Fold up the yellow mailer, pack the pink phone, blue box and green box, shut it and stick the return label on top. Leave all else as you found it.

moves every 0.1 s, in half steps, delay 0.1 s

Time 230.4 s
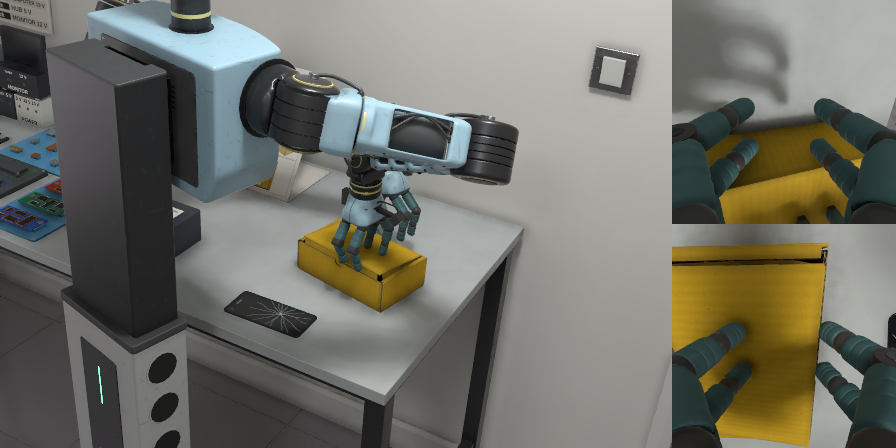C530 R523729613500600500433500426049t518465631i519531631m481531631r481467631e561644554 L540730649520595474575468442043t519530631i519470631m481470631r481530631e453659674

Rt500509499i500490498m500490498r500512498 L388438568492490485500
R497498496t500507499i500494498m500493499r500509498 L372450571491490482500
R513464493t500504500i500499500m500498500r500503499 L369460569490490481500
R538428488500504500500t500493501i500513502m500512502r500489502 L366466565489490478500
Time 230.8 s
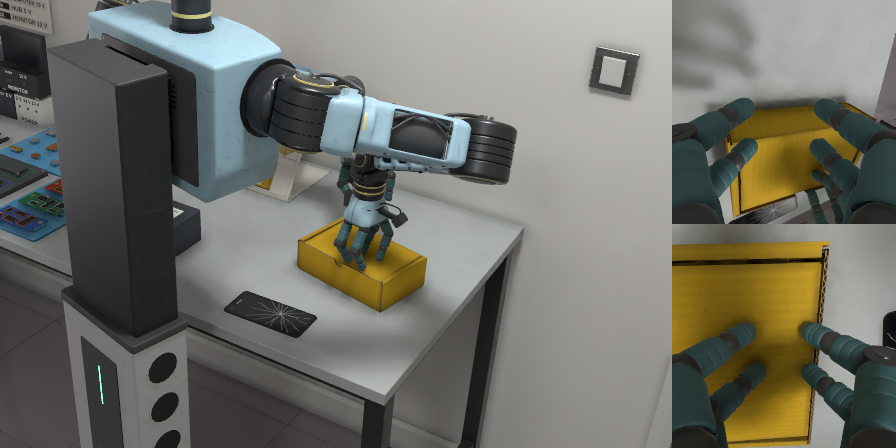C530 R523729613498600498433497426029t519474630i519520629m481520629r481479629e561644554 L523719661531591473575459447043t519530631i519470631m481470631r481530631e427657689

R576420484501506498500r500487502 L366476554486492475500
R569448484501506498500t500493501 L399486533488496480500
R545478487500504500500
R516494495i500502500 L480500503
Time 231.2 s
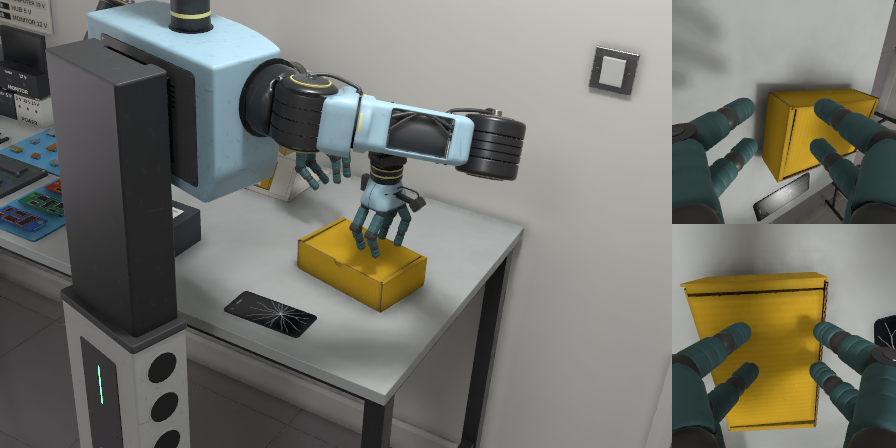C530 R533719611498600498431498428049t519467631i519532631m481531631r481468631e563639545 L503715669544585469571447454044t519530631i519470631m481470631r481530631e403655692

hold
hold
hold
hold
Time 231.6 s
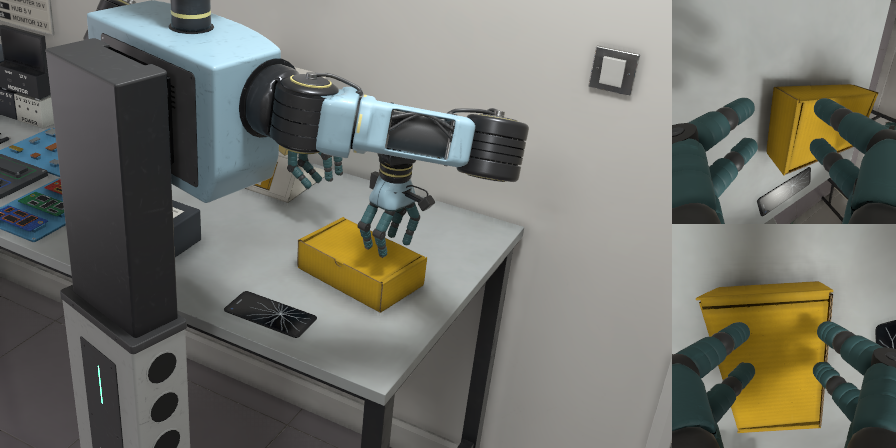C530 R534719611498600498430497428050t519467631i519533631m481532631r481467631e563638545 L502716669544584468570446454044t519530631i519470631m481470631r481530631e403655692

R519494494501502498500 L476498503498498495500
R546488490501504498500 L450498510495498488500
R588482483501508498500 L411500519489496478500
R619476476501510498500 L381500524485496469500
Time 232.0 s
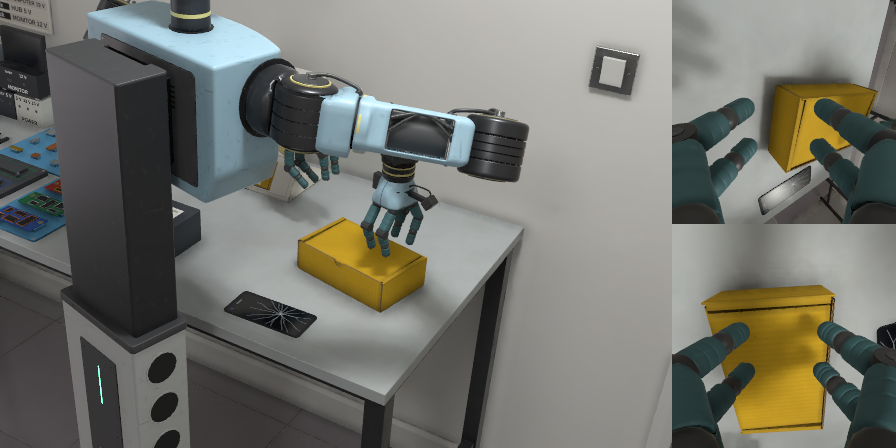C530 R539717610498600499429498429050t519467631i519533631m481533631r481467631e563637541 L498715670547582467569442456044t519530631i519470631m481470631r481530631e394653691

R639474471502512496500 L379502524485496469500
R643474469502512496500 L394500521487496473500
R630478471502512496500 L434500515491498482500
R610482476502510496500 L467502507
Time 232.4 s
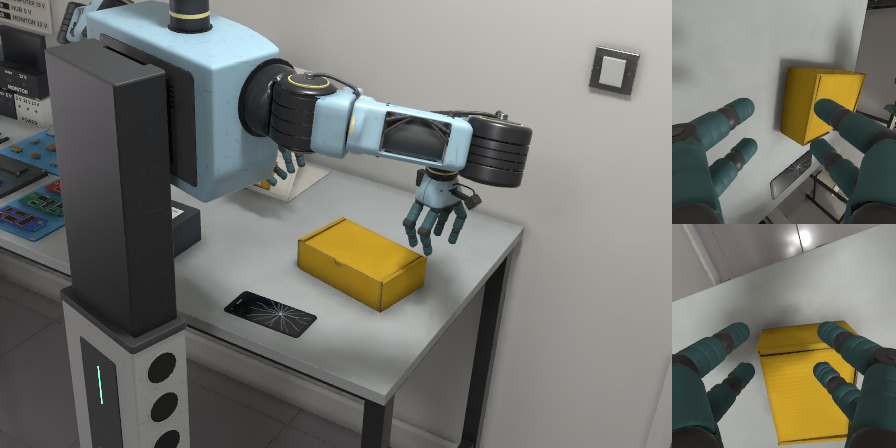C530 R561713606499600500425499434050t519467631i519533631m481533631r481467631e562635532 L479715674561570462559429462044t519530631i519470631m481470631r481530631e375646686

R571488485
hold
hold
L496498498
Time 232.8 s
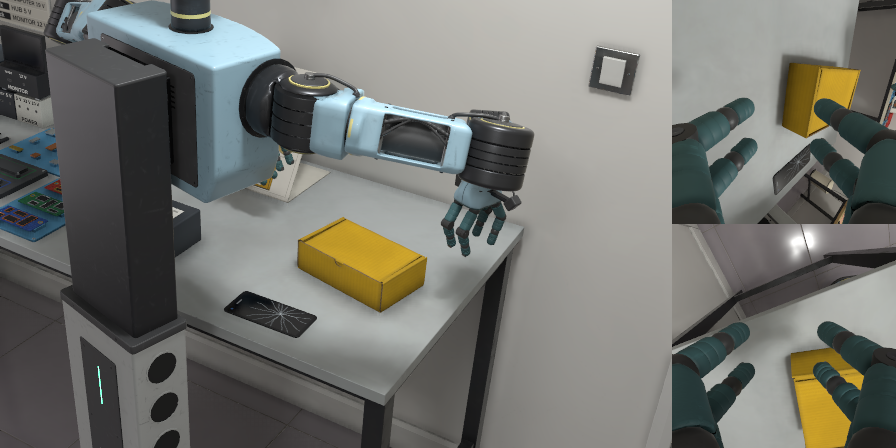C530 R573712604500600500422500437050t519467631i519533631m481533631r481467631e561634531 L477715675562568461557427463044t519530631i519470631m481470631r481530631e374645685

R496498498500500500500
hold
hold
hold
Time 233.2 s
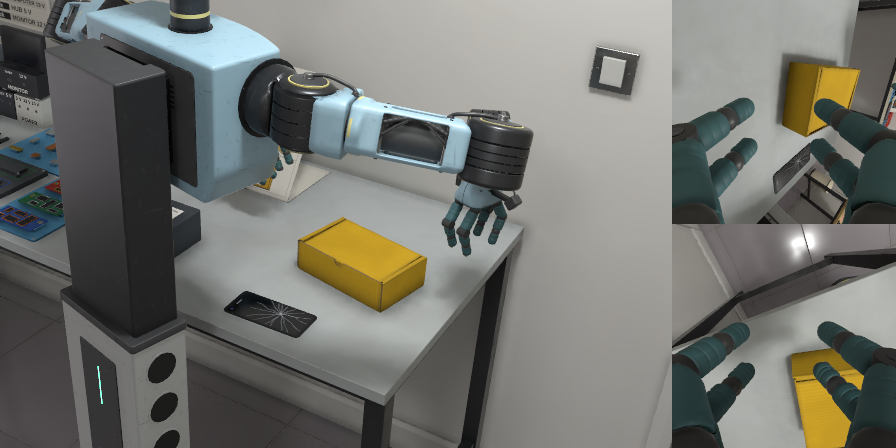C530 R573711604500600500422500437050t519467631i519533631m481533631r481467631e561634531 L477715675562568461557427463044t519530631i519470631m481470631r481530631e374645685

hold
B499500501
B491500507
B476499518
B460499530
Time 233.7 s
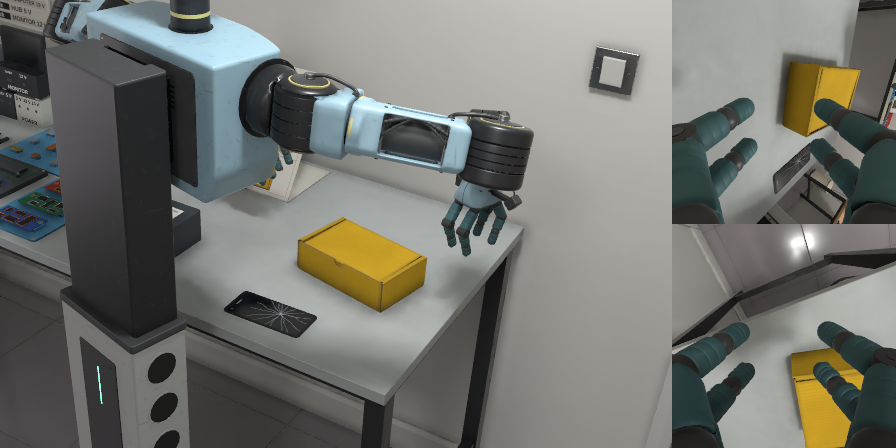C530 R571712604500600500423500436050t519467631i519533631m481533631r481467631e559634530 L475716674563568462558427464044t519530631i519470631m481470631r481530631e369645681

B450498537
B447498540
B451498537
B462499528
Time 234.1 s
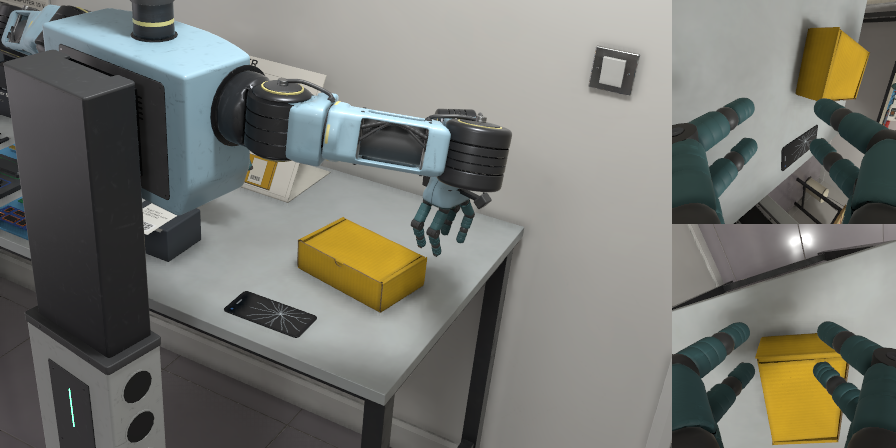C530 R553711601500600501431501428050t519467631i519533631m481533631r481467631e550634528 L449715660567568469561426470044t519530631i519470631m481470631r481530631e344645657

B479500515
hold
hold
hold
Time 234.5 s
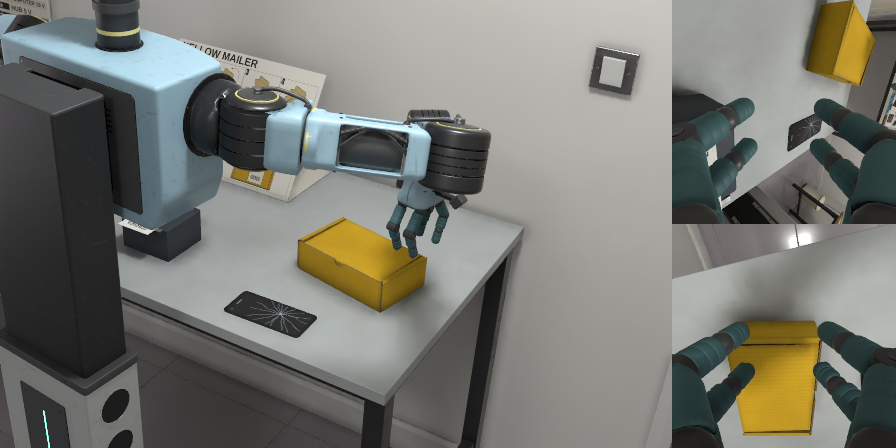C530 R547711600500600500433500425050t519467631i519533631m481533631r481467631e548634527 L442715655568568472562427473044t519530631i519470631m481470631r481530631e339646651

hold
hold
hold
hold
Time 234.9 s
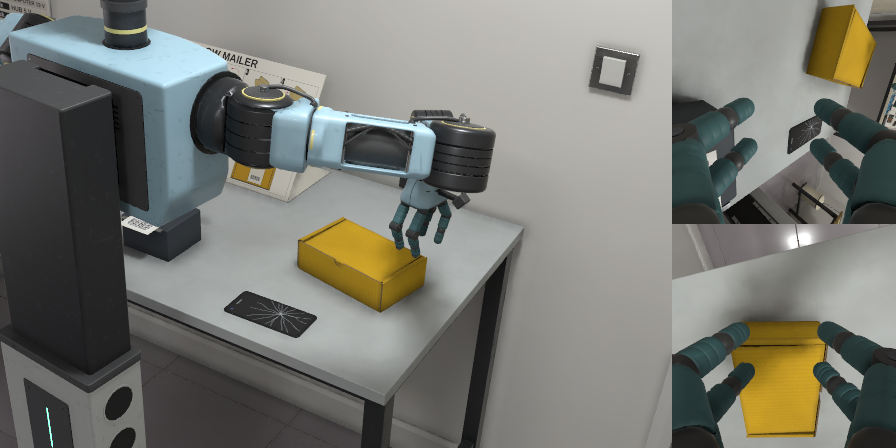C530 R547711601500600500433500425050t519467631i519533631m481533631r481467631e548634527 L442715656568568472562427473044t519530631i519470631m481470631r481530631e339645651

hold
hold
hold
hold
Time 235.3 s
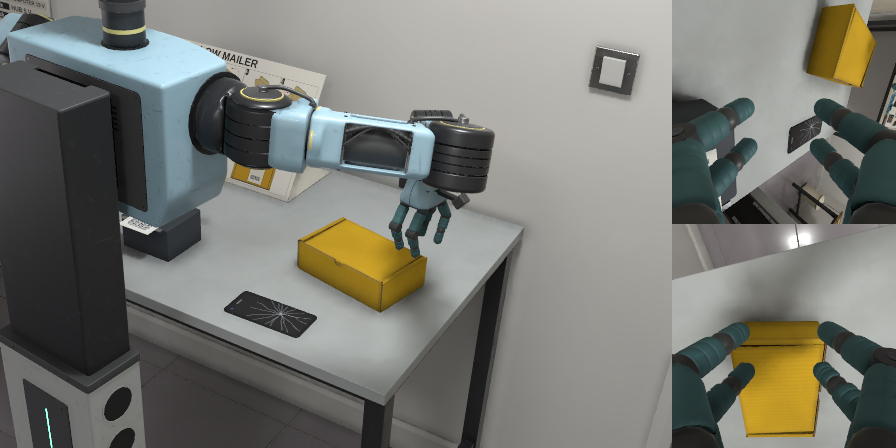C530 R548712601500600500433500426050t519467631i519533631m481533631r481467631e548634527 L442715656568568471562427473044t519530631i519470631m481470631r481530631e339645651

Rt500505500i500495500m500495500r500505500 L456500484498496495500t500494500i500507500m500507500r500493500
L416502471496494491500t500497500i500505499m500505499r500494499
Rt500505500i500495500m500495500 L381506460496492486500t500486497i500521494m500522494r500478494
Rt500505500i500495500m500495500r500505500 L369506456494492486500t500496500i500504500m500504500r500495500
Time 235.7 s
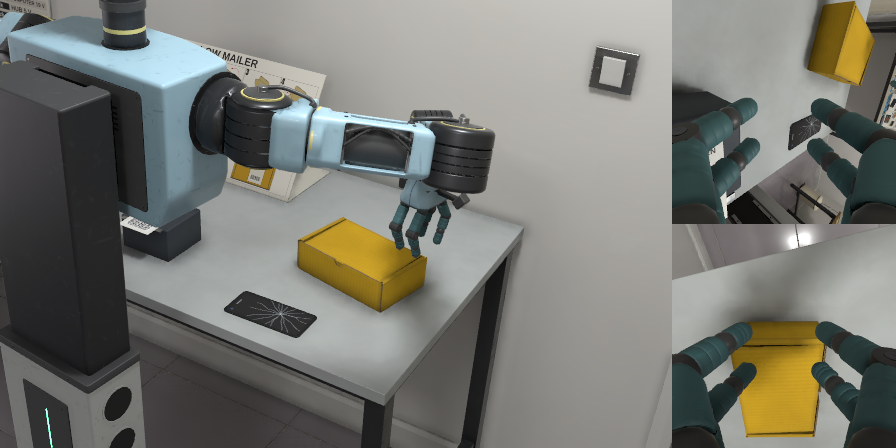C530 R548712601500600500433500425043t519471631i519530631m481529631r481470631e548634527 L434715653570566472561424475035t519526631i519475630m481474631r481525631e332638646

Rt500505500i500495500m500495500r500505500 L368506455494492486500t500497501i500502501m500502501r500497501
Rt500505500i500495500m500495500 L368506458494492486500t500499501i500501501m500502501r500498501
Rt500505500i500495500m500495500r500505500 L370506459494490486500t500486495i500520492m500521492r500479492
Rt500505500i500495500m500495500r500504500 L372506460495490484500t500496499i500506499m500506499r500494499
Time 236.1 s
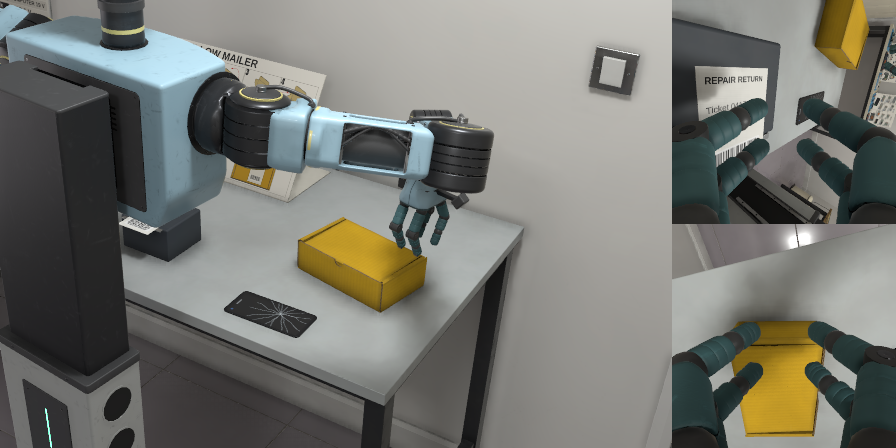C530 R547711601500600500433500426032t519476631i519524631m481524631r481475631e548634527 L413716646576559474555419480023t519521631i519481630m481482630r481517630e326624638

Rt500505500i500495500m500495500r500504500 L376514457495490484500t500502501i500496502m500495502r500506502
Rt500505500i500495500m500495500r500504500 L389526458496492486500i500488505
Rt500505500i500495500m500495500r500504500 L431544464497494489500
Rt500505500i500495500m500495500r500504500 L477556475
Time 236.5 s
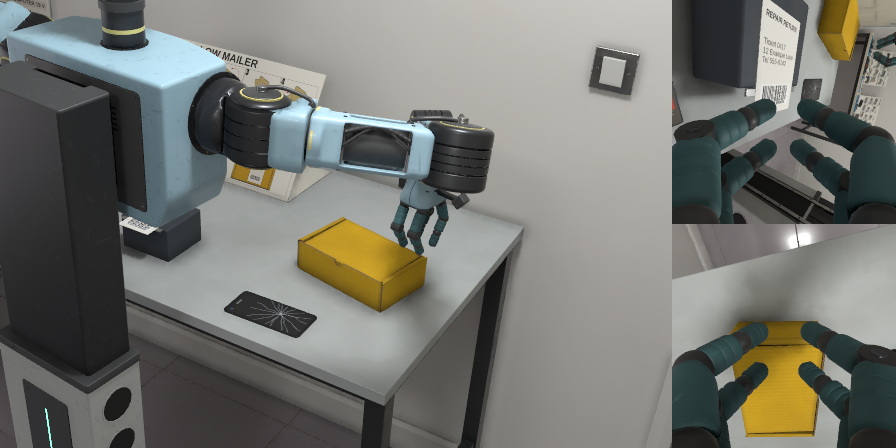C530 R547711601500600500433500426021t519482631i519519631m481519631r481480631e548634527 L393719639583552477550414486020t519519630i519483630m481483630r481517631e324621634

Rt500505500i500495500m500495500r500504500 L503546486
Rt500505500i500495500m500495500r500504500 L508526493
Rt500505500i500495500m500495500r500504500
Rt500505500i500495500m500495500r500504500
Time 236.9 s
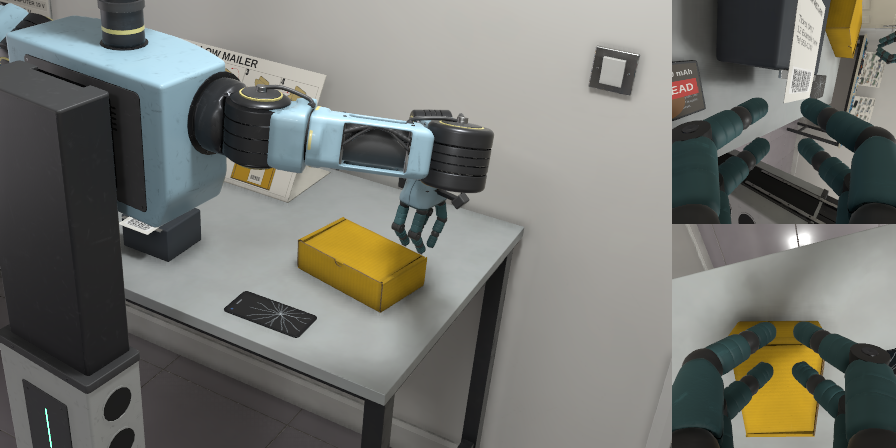C530 R548712601500600500433500426009t519488631i519514631m481513631r481484631e548634527 L392726637584550477548413487023t519520631i519480631m481480631r481520631e325626637

Rt500505500i500495500m500495500r500504500
Rt500505500i500495500m500495500r500504500
Rt500504500i500495500m500495500r500499500
Rt500503499i500495498m500496498r500504499
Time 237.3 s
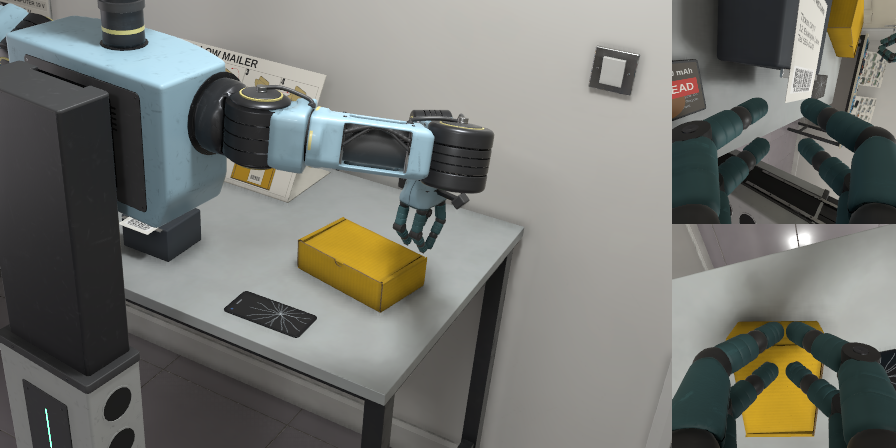C530 R547711601500600500433500426000t519494631i519508631m481508631r481488631e548634527 L392726637584550477548413487023t519520631i519480631m481480631r481520631e325626637

R501500498t500513493i500480489m500481490r500519491
Rt500517491i500474485m500477486r500526487
R501500498t500510495i500484492m500488494r500514494
R501500498t500502499i500495498m500499499r500502499
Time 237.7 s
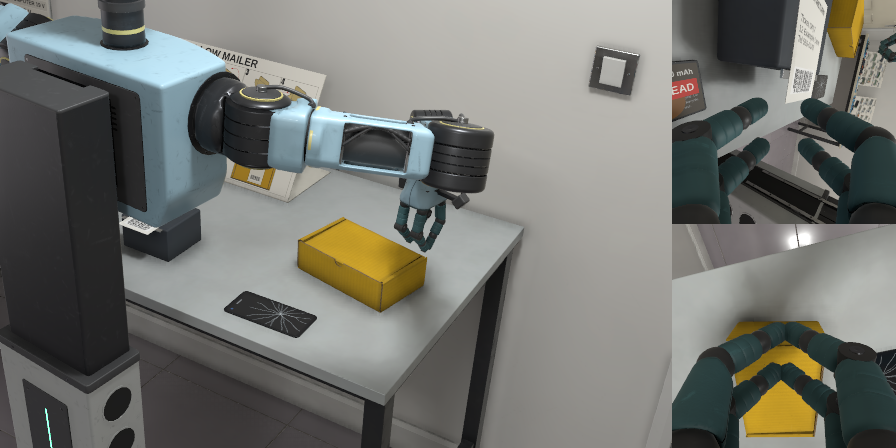C530 R548712601500600500433500426000t519495630i519507631m481503629r481492630e548634527 L392726637584550477548413487023t519520631i519480631m481480631r481520631e325626637

Rt500501500i500497499m500500499r500501500
Rt500501499i500497498m500500499r500501499
hold
L507504495
Rm500498500 L522510489
L536516483
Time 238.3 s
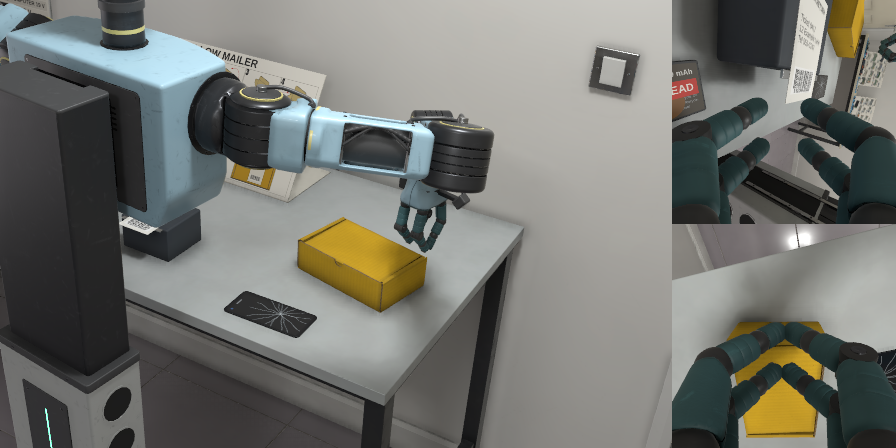C530 R548712601500600500433500426000t519494630i519507631m481505629r481491630e548634527 L394727637584550477548413487023t519520631i519480631m481480631r481520631e325627637

L544518480
L543514482
Rm500497499 L538510484
Rr500503499 L529504488
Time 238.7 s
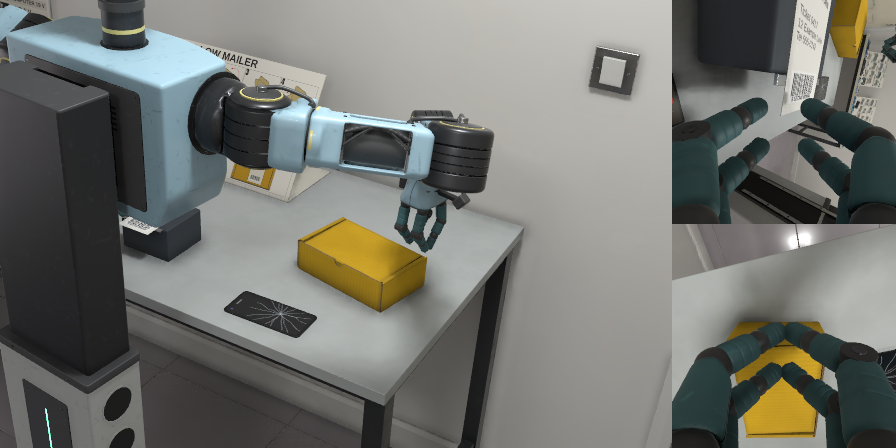C530 R548712601500600500433500426000t519494630i519507631m481505630r481491630e548634527 L401729634584550477548413487023t519520631i519480631m481480631r481520631e326631639

hold
L506500497
hold
hold
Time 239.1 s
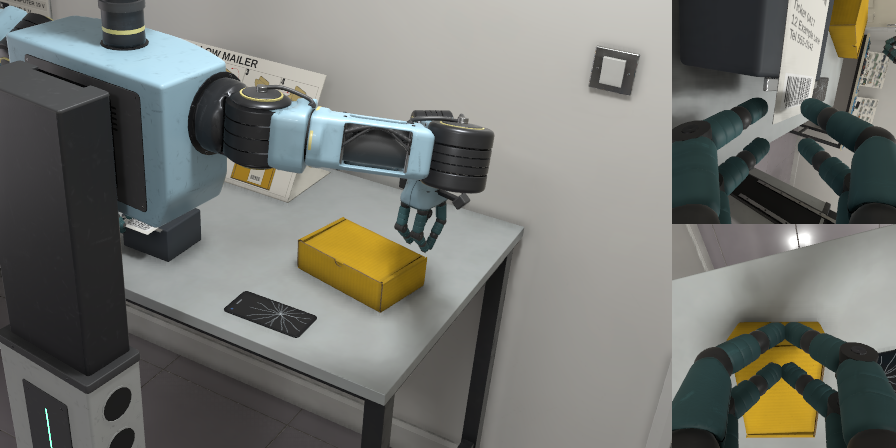C530 R548712601500600500433500426000t519494630i519507631m481505630r481491630e548634527 L403730633584550477548413487023t519520631i519480631m481480631r481520631e326632640

hold
Lt500496500i500505500m500505500r500495500
Rt500501499
Lt500496500i500505500m500505500r500495500
Lt500496500i500505500m500505500r500495500
Lt500496500i500505500m500505500r500495500
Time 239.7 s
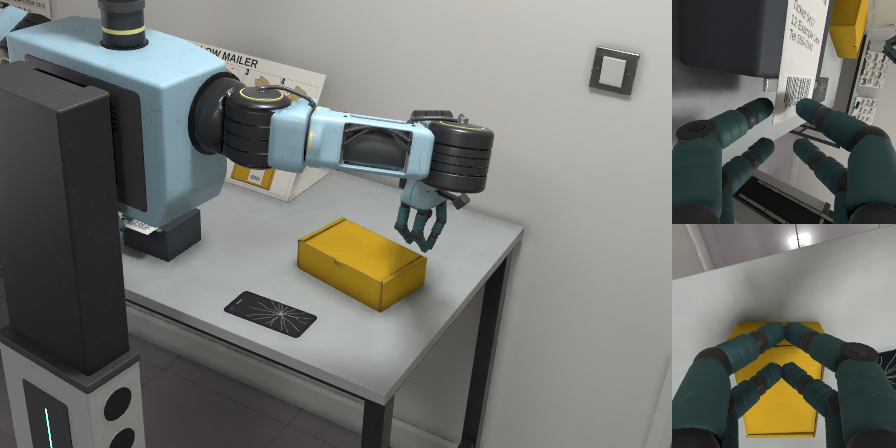C530 R548712601500600500433500426000t519494630i519507630m481505630r481491630e548634527 L403730633584550477548413487014t519515631i519485631m481485631r481515631e326632640

Ri500497499 Lt500496500i500505500m500505500r500495500
Lt500496500i500505500m500505500r500495500
Lt500496500i500505500m500505500r500495500
Lt500496500i500505500m500505500r500495500
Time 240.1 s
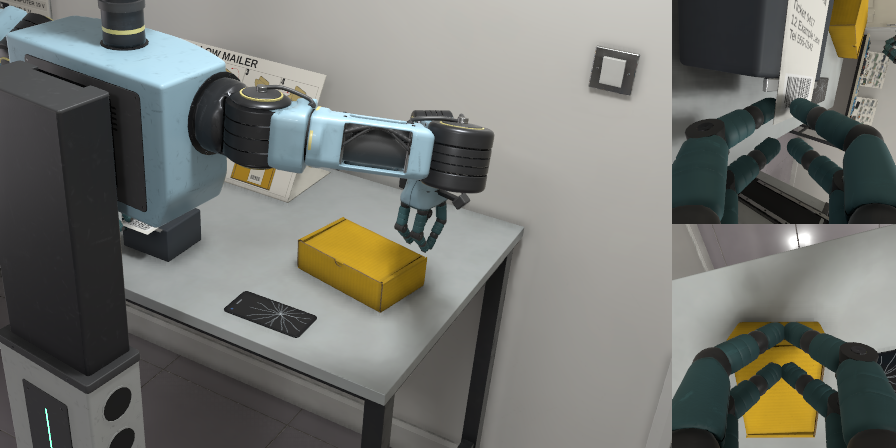C530 R548712601500600500433500426000t519494630i519507630m481505630r481491630e548634527 L403730633584550477548413487003t519511631i519491631m481491631r481509631e326632640

Lt500496500i500505500m500505500r500495500
Lt500496500
Lt500499499i500503498m500503498r500497498
Rt500502499 Lt500496498i500508496m500508496r500492496
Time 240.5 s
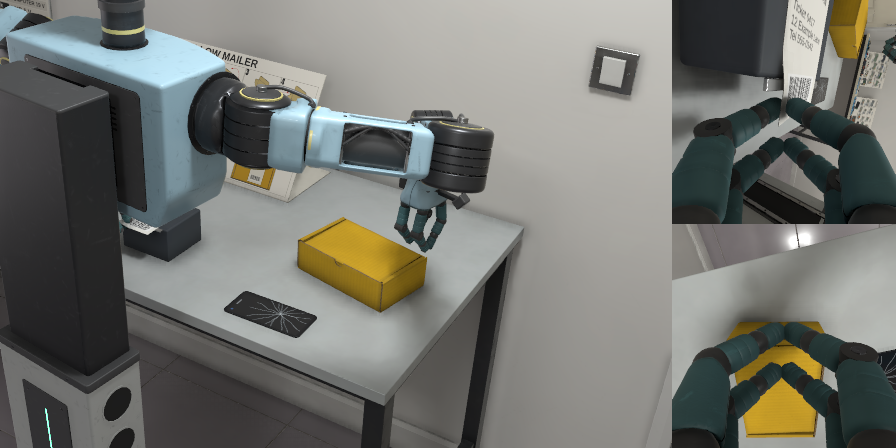C530 R548712601500600500433500426000t519494630i519507630m481505630r481491630e548634527 L403730633584550477548413487000t519508631i519493632m481493632r481507632e326632640

Lt500493496i500513493m500513493r500487493
Lt500492496
Lr500487493
Rt500502500 L498498499m500513494r500487494
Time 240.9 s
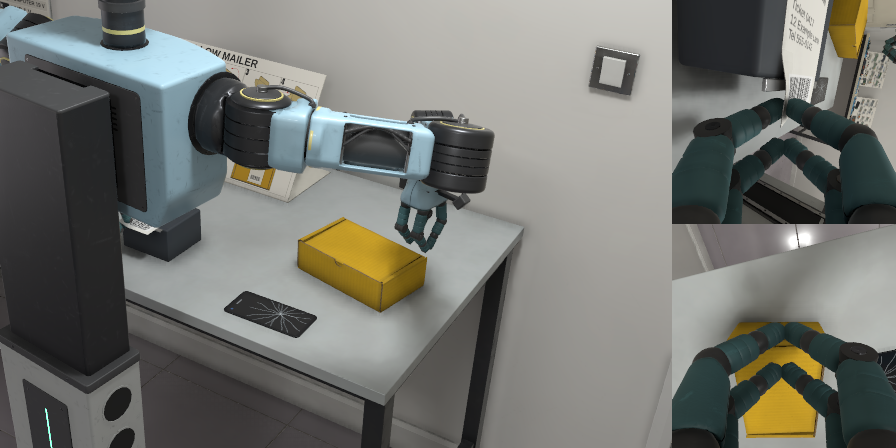C530 R548712601500600500433500426000t519494630i519507630m481505630r481491630e548634527 L403730633584550477548413486000t519508630i519495630m481494631r481506631e326632640

L498490499
L498480499
L498464499
L496450498
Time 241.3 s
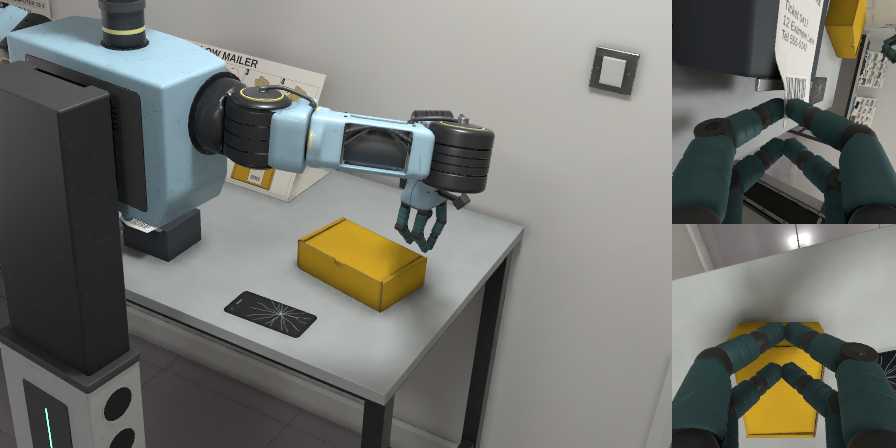C530 R548712601500600500433500426000t519494631i519507631m481505630r481491630e548634527 L403727634583550477548413486000t519508630i519495630m481494631r481506631e326630639

L496432498
L497420496e482436461
L499414497
L501420498
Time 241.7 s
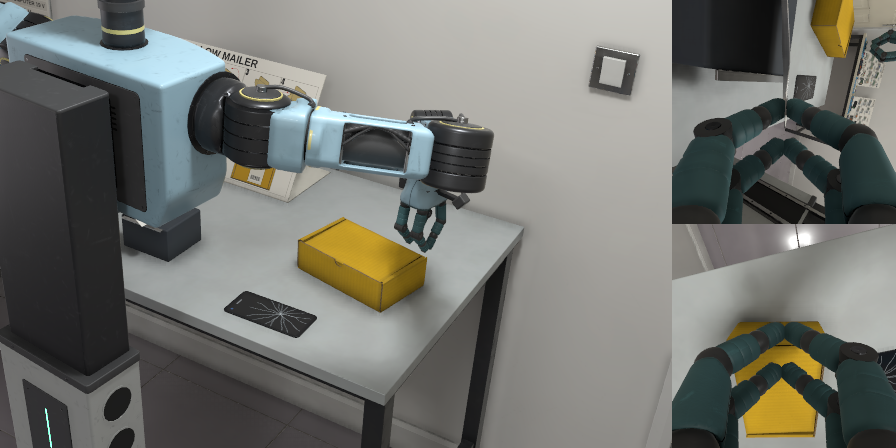C530 R548712601500600500433500426000t519494631i519507631m481505630r481491630e548634527 L403715633583551477549414486000t519507630i519495630m481494631r481506631e323620633

L501442498
hold
Ri500496498
hold
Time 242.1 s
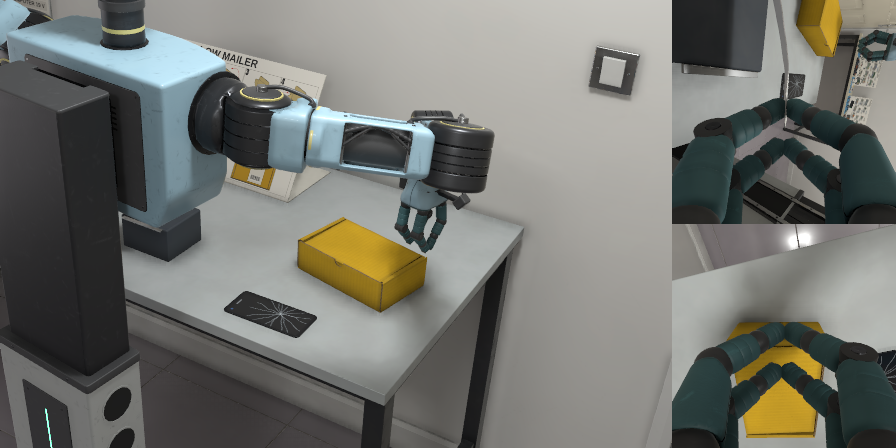C530 R548712601500600500433500426000t519494631i519507631m481505630r481491630e548634528 L403708633583550477549414486000t519507630i519495630m481494631r481506631e322614629

hold
hold
R496502507 L545500496500502500500
R492504516 L588500496500506500500
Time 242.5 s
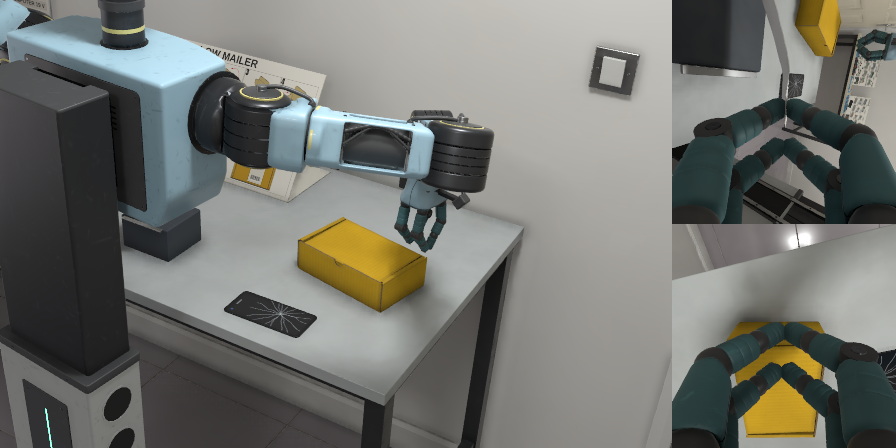C530 R548712601500600500433500426000t519494631i519507630m481505630r481491630e548634528 L404708633583550477548413486000t519507630i519495630m481494631r481506631e323615630

R489506526 L624498495500508500500
R490506528 L632498497500510500500
R489504530 L633498495500510500500
R488504527 L634496494500508500500
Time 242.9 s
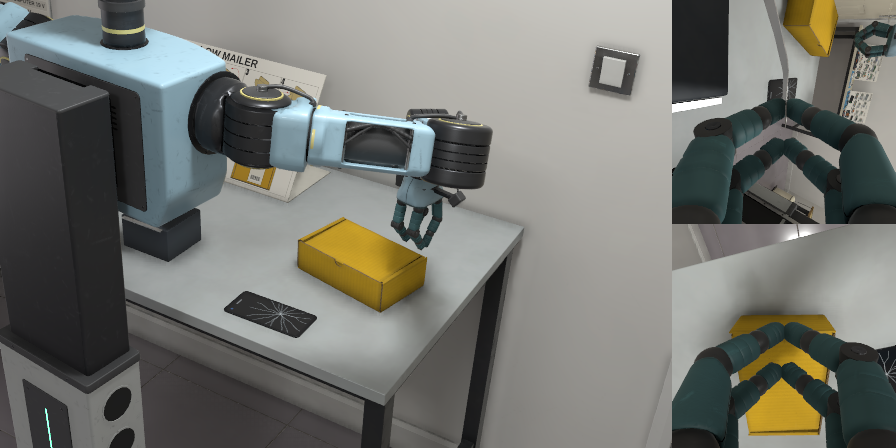C530 R546713606500600500433500426000t519494631i519507630m481505630r481491630e548635533 L425708633582550471548413484000t519507630i519496630m481494631r481506631e326627640

R488504527 L635496492501506498500
R488506527 L639496489503504499500
R489506526 L637496484503504499500
R488506527 L637498479503504499500
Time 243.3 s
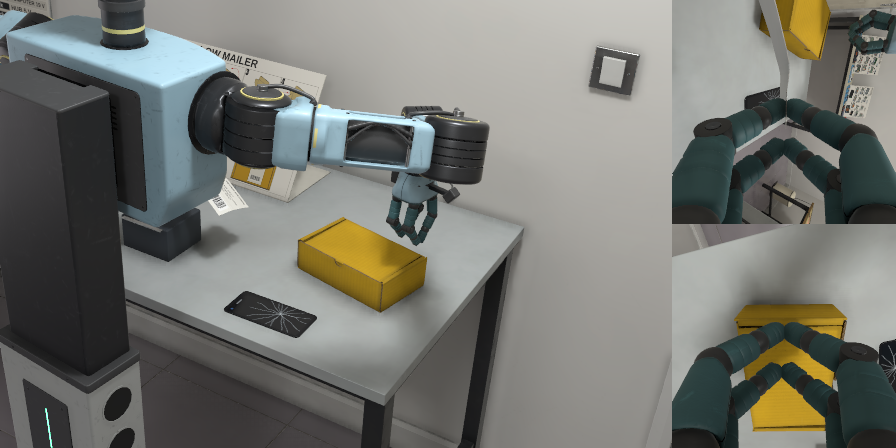C530 R544714611500600500433500425000t519494631i519507630m481505630r481491630e548636538 L448708631580550468546413482000t519507630i519496630m481494631r481506631e336645648

R491506527 L635500476502504501500
R490504528 L632502472502504501500
R488504527 L632502472502504501500
R488504527 L632504472502504501500
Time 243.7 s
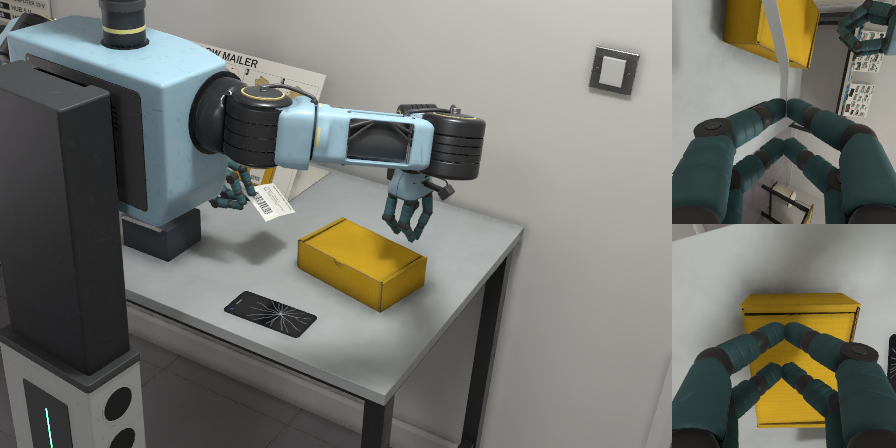C530 R543715616500600500433500426000t519494631i519507630m481505630r481491630e547637543 L470709627579550465546413480000t519507630i519496630m481494631r481506631e354659655

R488506527 L632504472500504500500
R488506527 L632502472500504500500
R488504527 L632502472
R488504527t500502499 L632502472503504499500e635528492
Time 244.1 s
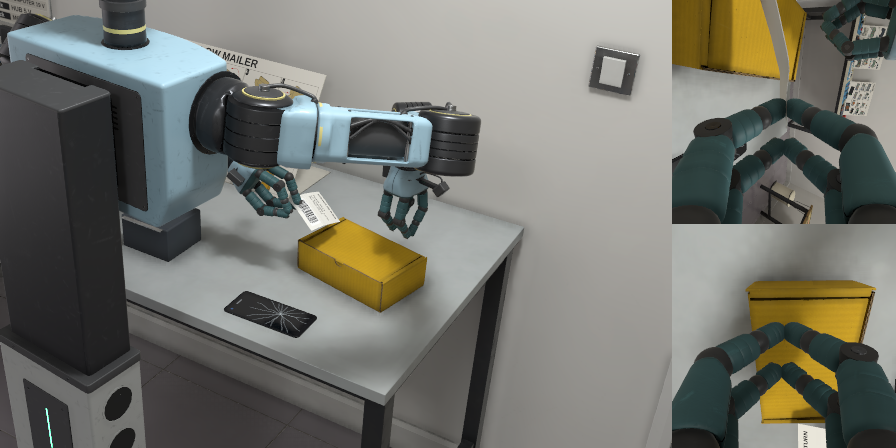C530 R541716621500600500433500425000t519494631i519507630m481505630r481491630e546638547 L493709623578550462545413479000t519507630i519496630m481494631r481506631e375668656

R490504524 L630504471
R490504519i500497499 L624506475503504499500
R493502512 L587528480
L544552489
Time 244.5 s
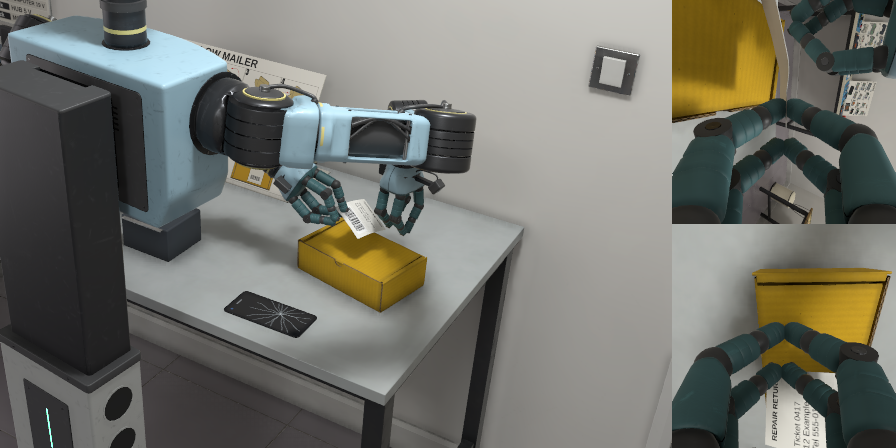C530 R540717624500600500433500426000t519494630i519507630m481505630r481491630e545639551 L514711618577550460544413477000t519507630i519496630m481494631r481506631e396671653

L506564497
L486560502t500492497i500510496
L480550503
L480540503
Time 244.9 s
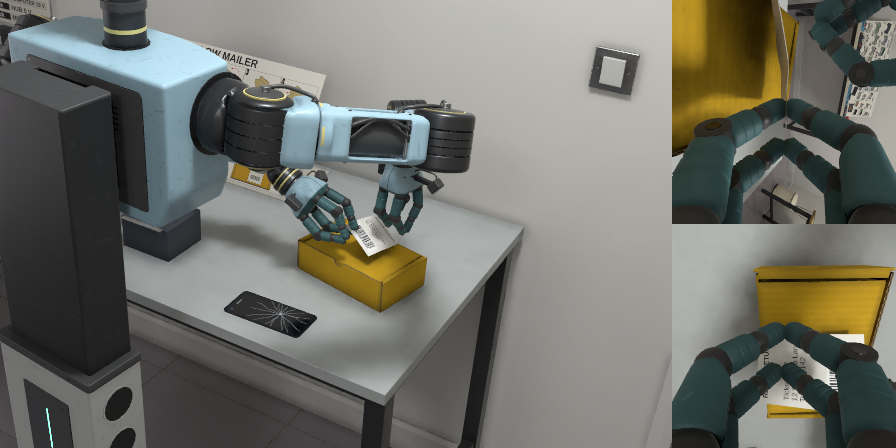C530 R539717625500600500433500426000t519494630i519507631m481505630r481491630e545639551 L514721618577550461544413477000t519507630i519495630m481494631r481506631e397675650

R498498499 L486526502
hold
hold
hold
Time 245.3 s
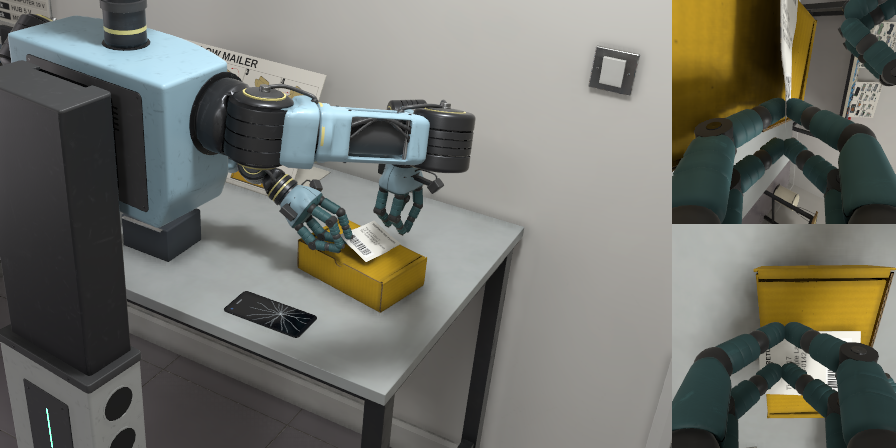C530 R540717625500600500433500426000t519494630i519507631m481505630r481491630e545639551 L512724618577550461544413477000t519507630i519495631m481494631r481506631e396676649

hold
hold
hold
R496498498
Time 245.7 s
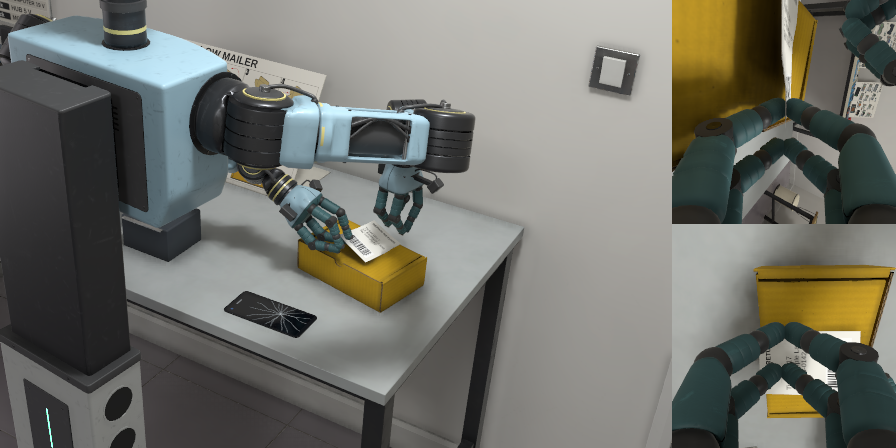C530 R540717625500600500433500426000t519494630i519507631m481505630r481491630e545639551 L512724619577550461544413477000t519507630i519495631m481494631r481506631e396676649

hold
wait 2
L492484498
L488472496
L486470493
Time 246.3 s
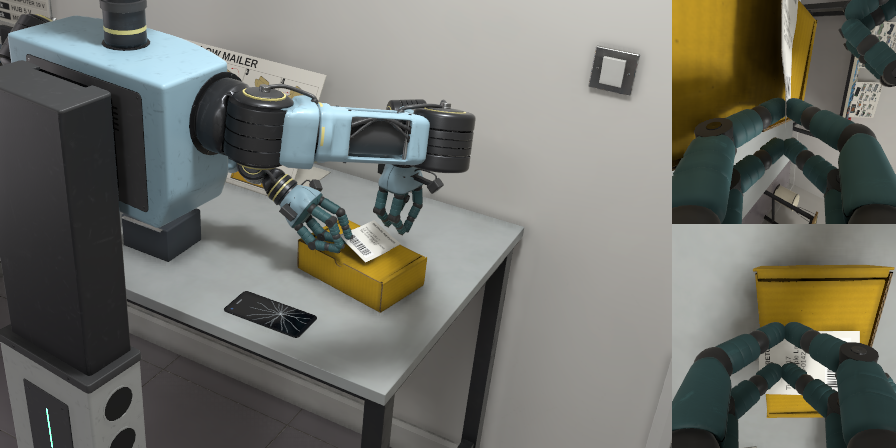C530 R539717625500600500433500426000t519494630i519507631m481505630r481491630e545639551 L512723618577550461544413477000t519507630i519495631m481494631r481506631e396675650

L484478487
L487496486
L489512490
L494522495
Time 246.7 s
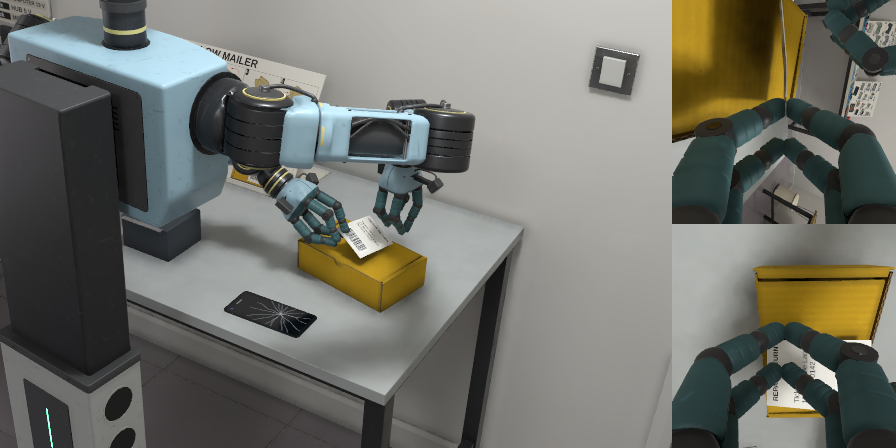C530 R539717625500600500433500426000t519494630i519507631m481505630r481491630e545639551 L510720617577550461544413477000t519507630i519495631m481494631r481506631e394675651

L497522496
L496516498
hold
Ri500496498
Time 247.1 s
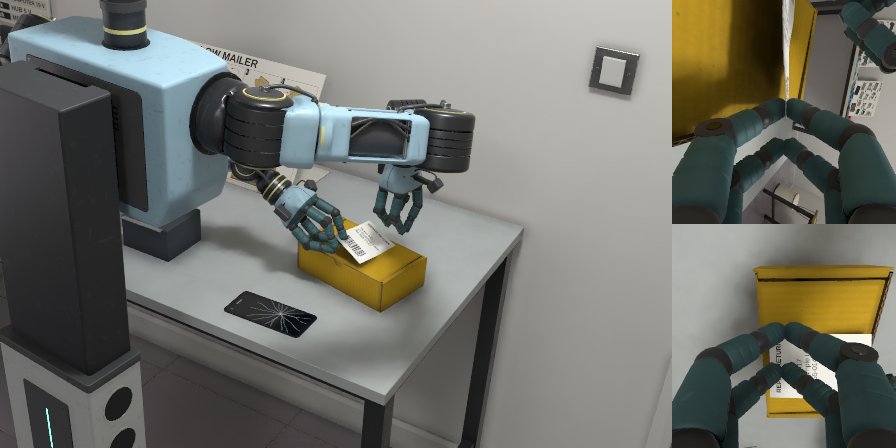C530 R539717625500600500433500426000t519494630i519507631m481505630r481491630e545639551 L510724617577550461544413477000t519507630i519495631m481494631r481506631e394676650

L498498499
hold
hold
R469514524
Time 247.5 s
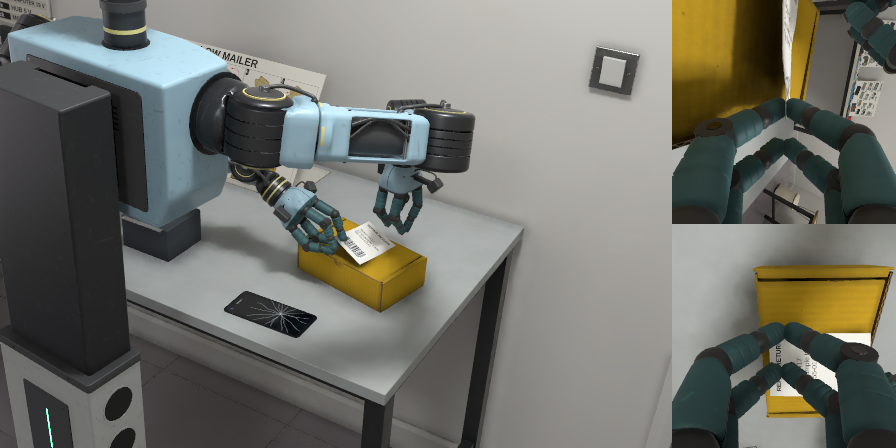C530 R539717625500600500433500426000t519494630i519507630m481505630r481491630e545639551 L510724617577550461544413477000t519507630i519495631m481494631r481506631e394676650

R445530548
R438546553
R451550542
R471546521
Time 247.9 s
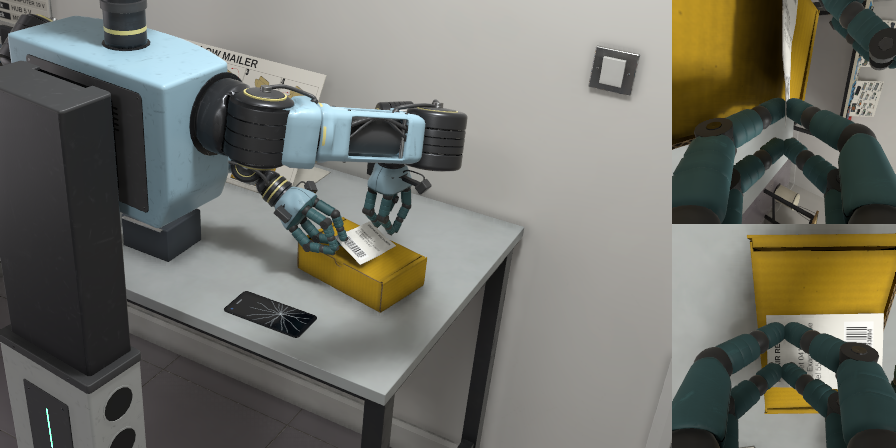C530 R532722631500600500433500425000t519494630i519507630m481505630r481491630e541643560 L510724617577550461544413477000t519507630i519495631m481494631r481506631e394676650

R487538507
R496532500
R499528497
R498520499
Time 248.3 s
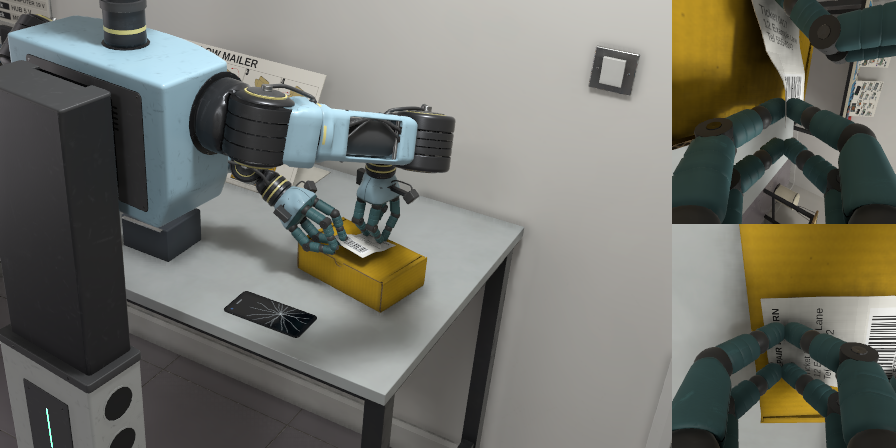C530 R530729633500600500433500426000t519494630i519507630m481505630r481491630e539646562 L510724617577550461544413477000t519507630i519495631m481494631r481506631e394676650

Rt500507497i500489495m500490495r500510496
Rt500518490i500472483m500474483r500527485
Rt500528480i500460466m500462467r500539469
Rt500528480i500460465m500462466r500539468
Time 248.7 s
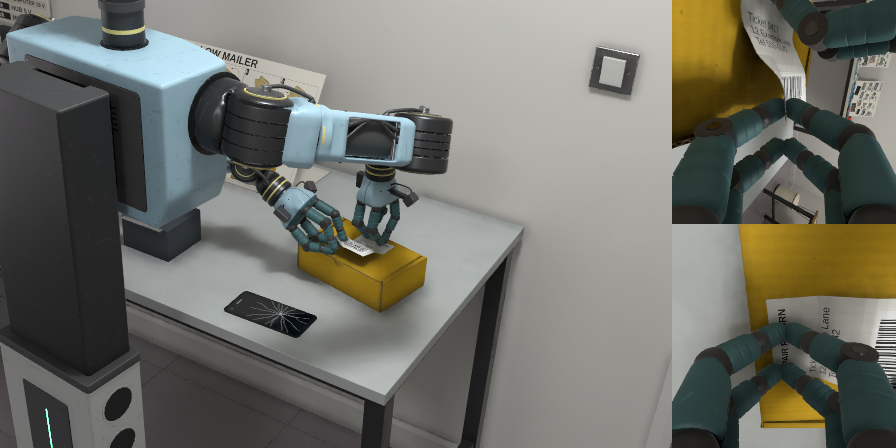C530 R530729633500600500433501425000t519496629i519506630m481503629r481493629e539646563 L510724616577550461544413477000t519507630i519495631m481494631r481506631e394676650

hold
hold
Rt500528481i500460466 Lt500496498i500505497m500506497r500493497
Lt500501500i500500501m500499500r500499500
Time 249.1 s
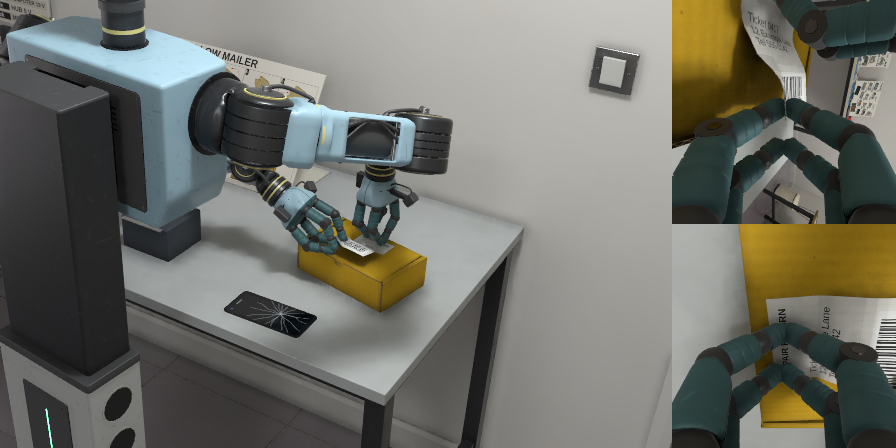C530 R530729633500600501433501426000t519497629i519506629m481502629r481493629e539646563 L510724616577550461544413477000t519507630i519495631m481494631r481506631e394676650

Lt500502500i500498500m500498500r500502500
Lt500504500i500496500m500496500r500504500
Lt500511500i500487500m500490500r500511500
Lt500512500i500482499m500487500r500513500
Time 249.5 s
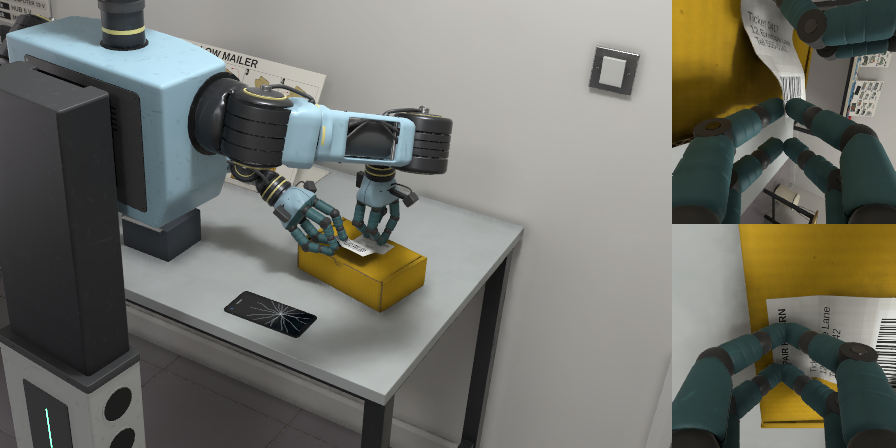C530 R530729633500600500433501426000t519497629i519506629m481502629r481493629e539646563 L509724616577550461544413477001t519510630i519492631m481491631r481508631e394676650

Li500482499
Li500485499r500507500
Lt500501501i500490499
hold
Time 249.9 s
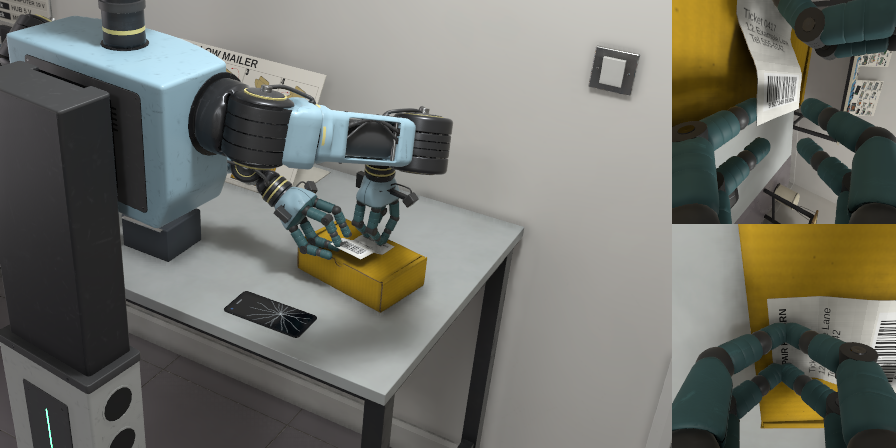C530 R530729634500600500433501426000t519497629i519506629m481502629r481493629e539646563 L510724616577550461544413477029t519521630i519475630m481480631r481520631e394676649

R500512496 L499498502i500497500
L500496500i500499500
L501494498i500501500
L503492499i500503501
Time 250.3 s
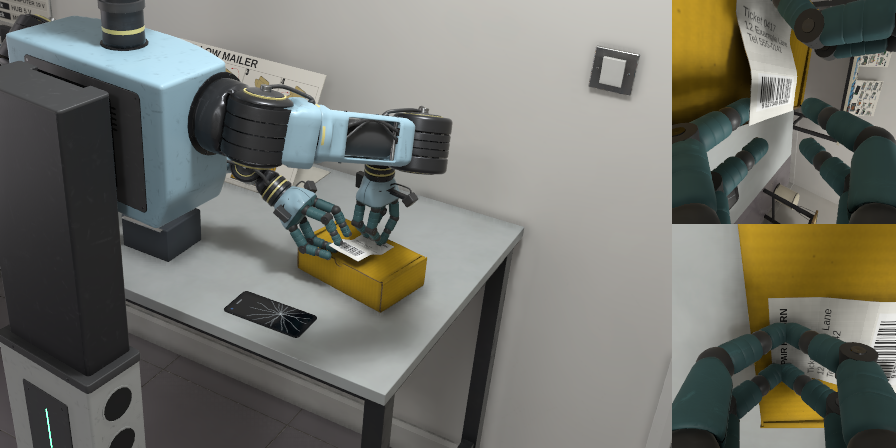C530 R530729634500600500433501426000t519497629i519506629m481502629r481493629e539646563 L510724616577550461544413477032t519521631i519472630m481479631r481521631e394676650

L501490498i500504501
L497490501i500505501
L491492504i500505500
L485494508i500504500
